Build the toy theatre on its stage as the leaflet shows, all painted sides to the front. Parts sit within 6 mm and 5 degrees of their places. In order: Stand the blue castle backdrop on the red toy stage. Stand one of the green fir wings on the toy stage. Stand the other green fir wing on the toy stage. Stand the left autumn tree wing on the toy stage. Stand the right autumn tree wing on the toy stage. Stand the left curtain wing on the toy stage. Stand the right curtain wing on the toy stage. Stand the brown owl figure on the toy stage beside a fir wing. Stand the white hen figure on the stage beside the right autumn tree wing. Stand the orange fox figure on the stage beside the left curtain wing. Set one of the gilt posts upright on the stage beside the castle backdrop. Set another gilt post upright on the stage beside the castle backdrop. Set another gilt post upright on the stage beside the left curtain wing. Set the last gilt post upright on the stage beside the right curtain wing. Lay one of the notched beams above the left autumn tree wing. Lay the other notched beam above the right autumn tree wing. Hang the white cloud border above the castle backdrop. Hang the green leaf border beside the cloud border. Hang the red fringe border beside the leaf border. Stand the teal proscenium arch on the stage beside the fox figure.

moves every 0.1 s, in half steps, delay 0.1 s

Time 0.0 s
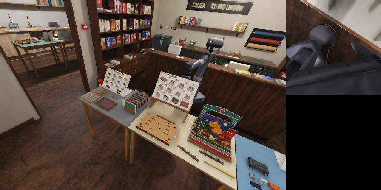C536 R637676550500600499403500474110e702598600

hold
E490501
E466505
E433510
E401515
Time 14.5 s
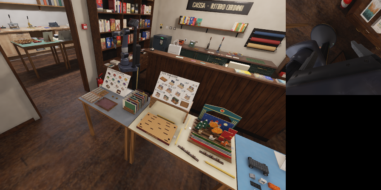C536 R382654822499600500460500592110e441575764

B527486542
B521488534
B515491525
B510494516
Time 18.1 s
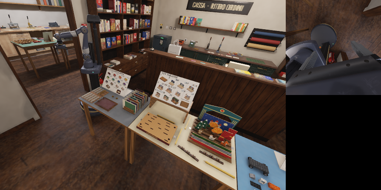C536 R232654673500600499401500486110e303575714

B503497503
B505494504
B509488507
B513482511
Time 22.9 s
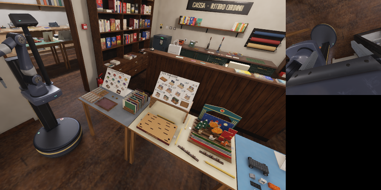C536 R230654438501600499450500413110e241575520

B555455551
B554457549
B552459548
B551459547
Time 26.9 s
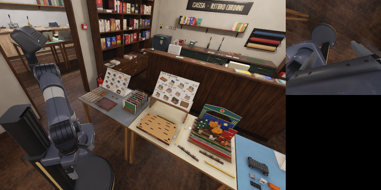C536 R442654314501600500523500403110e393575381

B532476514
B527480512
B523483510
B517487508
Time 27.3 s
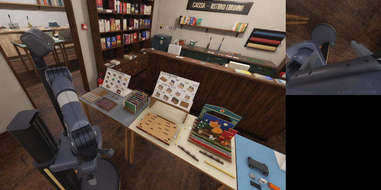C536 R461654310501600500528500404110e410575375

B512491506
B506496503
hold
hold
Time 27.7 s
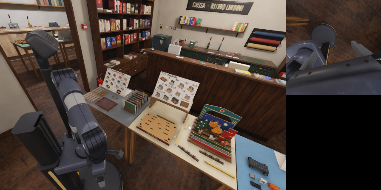C536 R469654309501600500529500404110e416575372

hold
hold
hold
B502498502
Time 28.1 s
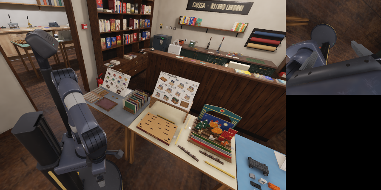C536 R468654309501600500529500404110e416575373

B506494505
B510489508
B514484512
B518479516
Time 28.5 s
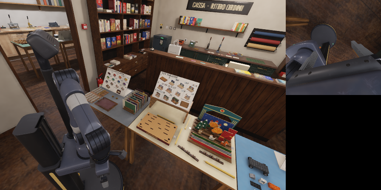C536 R473654308501600500531500405110e419575371

B521476519
B526472522
B529468525
B532464528
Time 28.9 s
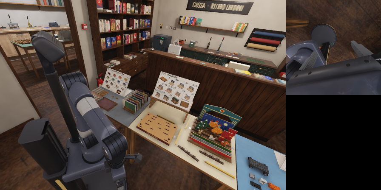C536 R489654304501600500537500407110e430575365

B535461530
B539458533
B541456535
B543454537
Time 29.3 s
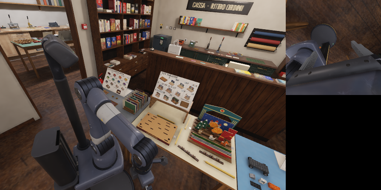C536 R515654301501600500546500411110e450575356

B545451538
B547450540
B548449541
B549447542
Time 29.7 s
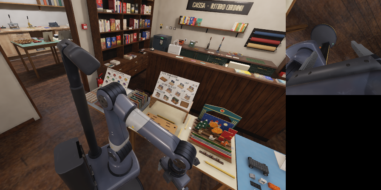C536 R548654300501600500556500417110e476575347

B550446542
B550447542
B550447542
B548448541
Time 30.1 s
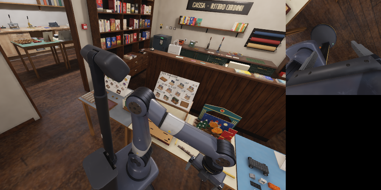C536 R583654304501600500566500425110e506575341

B548448541
B547450540
B545453538
B544453538
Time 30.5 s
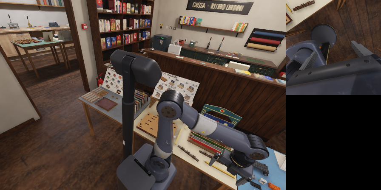C536 R616654311501600501575500434110e534575339

B540456534
B538458532
B534462530
B532465528
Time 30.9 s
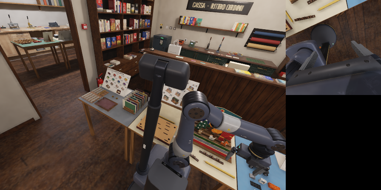C536 R643654321501600501581500442110e560575340

B529469525
B525473521
B521477518
B517481515
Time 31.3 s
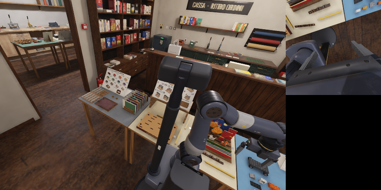C536 R661654329500600501585500448110e577575342

B513485511
B508490507
B505494504
hold
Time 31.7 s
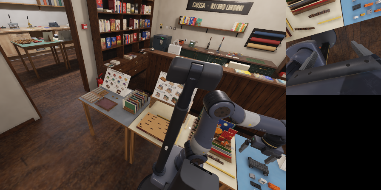C536 R668654333500600501587500451110e586575344

hold
hold
hold
hold
R506504523500490500500
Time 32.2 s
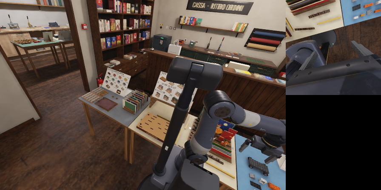C536 R668654333501600501587500451110e587575344

R510506552500478500500
R511510579500470500500
R512512598500464500460
R513512608500460500460
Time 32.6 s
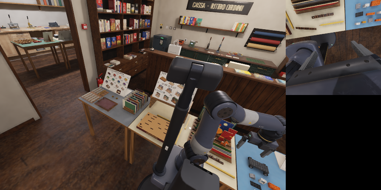C536 R670656346501600500594500467110e589575342

R512512610500460500460
R511512609502460499460
R513512608502460499460
R513512608502462499460
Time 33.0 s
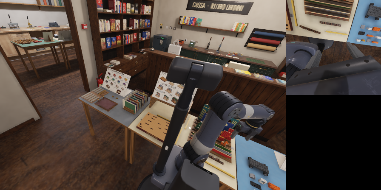C536 R672658367501600500600499493079e595575343

R511512609503462501467
R511512607503460501500
R511514609500460500500
R512514610500460500500
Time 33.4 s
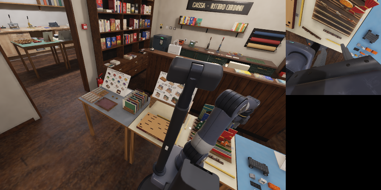C536 R674661391500600500597500523043e605576350

R511514609502462499500
R511514609502462499500
R509514607502462499500
R509516607503460501500
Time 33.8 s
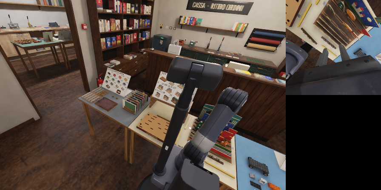C536 R676664415500600500587500550037e616580362

R511516607501460502500
R511516607500460500500
R509516603502462499500
R506512581502468499500
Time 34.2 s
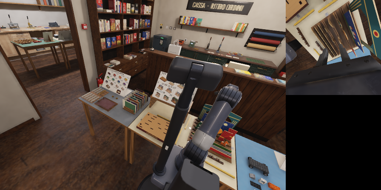C536 R678667439500600499567501574037e624588378

R506506551502476499500
R502500525502486499500
hold
hold
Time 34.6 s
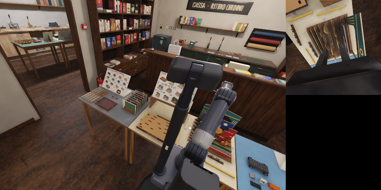C536 R679669453500600500552500585037e628594387

R501500497
R504502499
R518514498
R537528495
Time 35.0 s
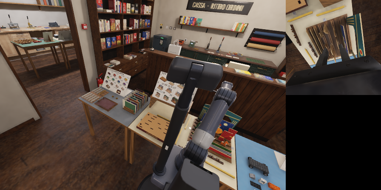C536 R679669453500600500552500585037e628594387

R556542495
R566552495
R571560496
R566562495
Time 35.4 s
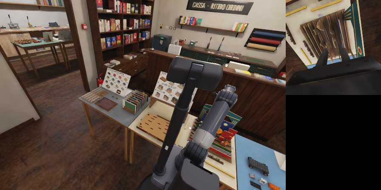C536 R690678452500600500552500585037e636601390

R558564496502500499500
R552564496
R535556496
R516544496
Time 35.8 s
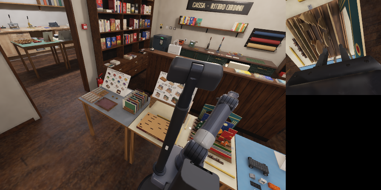C536 R705694452500600500553500585037e647613394

R503522497
hold
hold
hold
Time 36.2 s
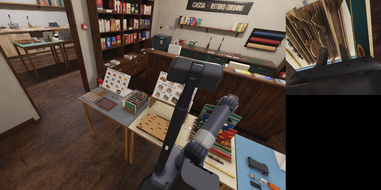C536 R706699452500600501553499585037e648614395

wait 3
R497498499501500502500
hold
R499498498
hold
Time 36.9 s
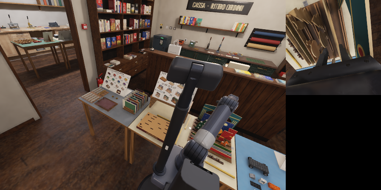C536 R706699452499600501553500585037e648615395

R499500498
R499516498
R501534497
R501538497
R499532498
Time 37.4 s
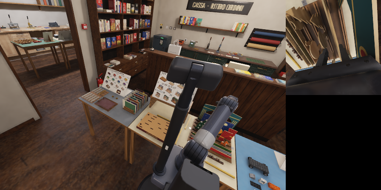C536 R706703452499600501553500585037e649616395

R497526497
R499520498
R501512504
R505504509
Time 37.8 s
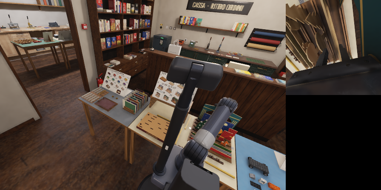C536 R706709452499600501553500585037e650618396

R506502511
R508500512
hold
R501498502
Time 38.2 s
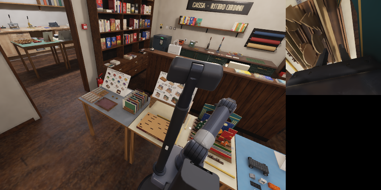C536 R708710454499600501553500585037e651622398

hold
R499498498500500500463
R499498498
hold
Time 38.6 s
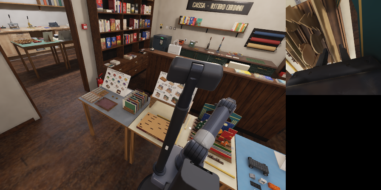C536 R708710454499600501553500585034e651622398

hold
hold
hold
hold
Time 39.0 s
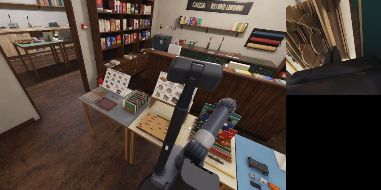C536 R708710455499600501553500585004e651622398

hold
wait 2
R499486498
R499470498
R497454497
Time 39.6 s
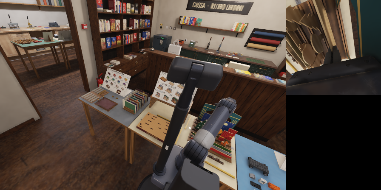C536 R708708455499600501553500585004e651622398

R492444496
R482426496
R470412498
R457406505
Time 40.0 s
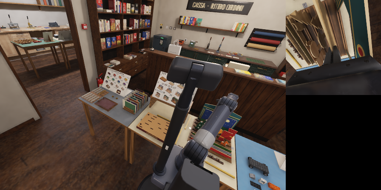C536 R705695454499600501553500585004e648616396

R446406511
R438412512
R432414512
R421424505
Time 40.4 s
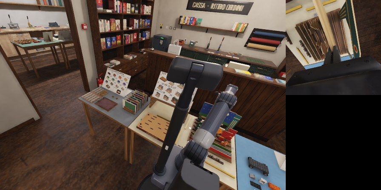C536 R693675456499600501553500585004e640605393

R411440494
R401458485
R397476480
R396490482
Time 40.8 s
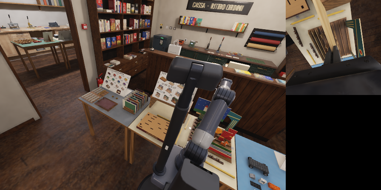C536 R673663455500600501552499585004e627594387

R393500485
R392510494
R393518504
R397524516
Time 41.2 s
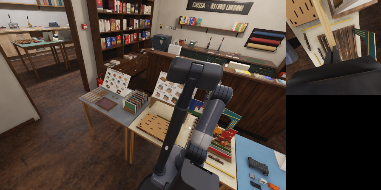C536 R649665453500600501553500585004e614585380

R397528520
R398530524
R402530524
R401534527
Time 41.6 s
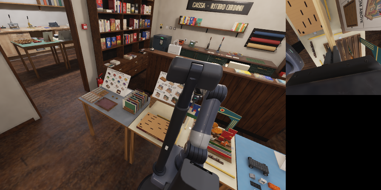C536 R627671458499600501553500585004e606584381

R404534528
R404534528
R404534528
R402538529
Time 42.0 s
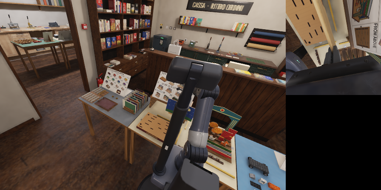C536 R605679464499600500553500585004e599586386

R406538527
R409542526
R413548525
R427554522
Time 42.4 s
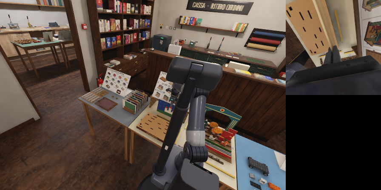C536 R584689471499600500553500585004e591591394

R444556516
R467546508
R488530502
R497514499
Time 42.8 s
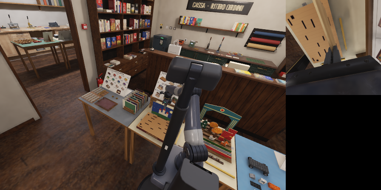C536 R573700474499600500553500585004e585597402

hold
R501498497
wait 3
R503498497
hold
hold
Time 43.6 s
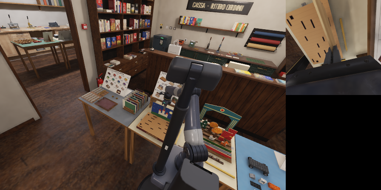C536 R573702474499600500553500585004e585598403

hold
R501498496
R501500496
R499502496
R499506496
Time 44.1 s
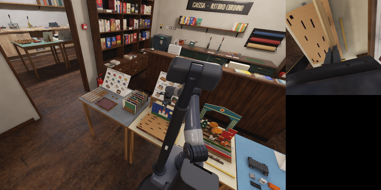C536 R573702474499600500553500585004e585598403

R501510497
R502510499
R501508497
R501508497
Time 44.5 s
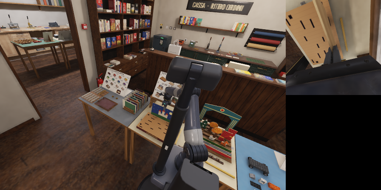C536 R573704474499600500553500585004e585599404

R501508497
R501508497
R501508497
R501510497
